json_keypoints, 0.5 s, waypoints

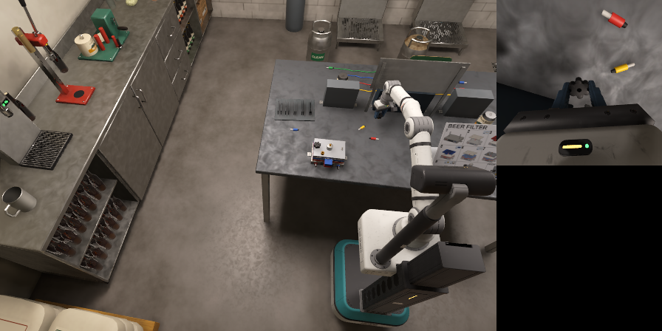R 779 78 66, 0 0 -100, -41 91 0, 35. Base. Camera -507 605 1493, 52 12 -85, 13 -99 -6
{"arm": {"points": [779.3, 77.8, 186.0, 790.6, 52.9, 66.0, 768.0, 103.2, 66.1]}, "base": [0.0, 0.0, 0.000]}

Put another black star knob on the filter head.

{"arm": {"points": [723.2, 154.4, 227.9, 729.1, 149.4, 107.7, 710.7, 157.1, 108.2]}, "base": [0.0, 0.0, 0.001]}
